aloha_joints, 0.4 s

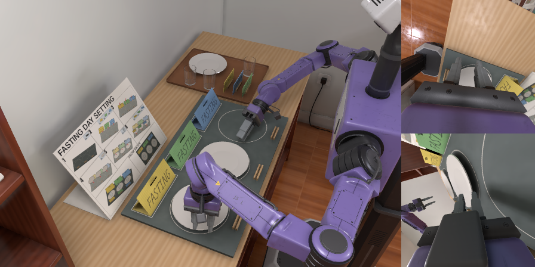R joints 48 60 106 121 77 30 -124, 445 -41 59, 27 81 -52, -16 -49 -85, 18. L joints 128 85 57 110 -48 -122 -19, 426 448 163, -4 10 -99, 99 11 -3, 32. Torso joints 716. Base. Camera 228 1014 1094, 25 -68 -69, -94 -34 0
[2.228, 1.491, 1.000, 1.914, -0.841, -2.122, -0.331, 0.34, 0.846, 1.049, 1.842, 2.116, 1.342, 0.528, -2.170, 0.19, 0.716, 0.000, 0.000, 0.000]

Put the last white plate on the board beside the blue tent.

[2.228, 1.491, 1.000, 1.913, -0.841, -2.122, -0.331, 0.34, 0.972, 1.288, 1.958, 2.221, 1.552, 0.652, -2.198, 0.23, 0.716, 0.000, 0.000, 0.000]
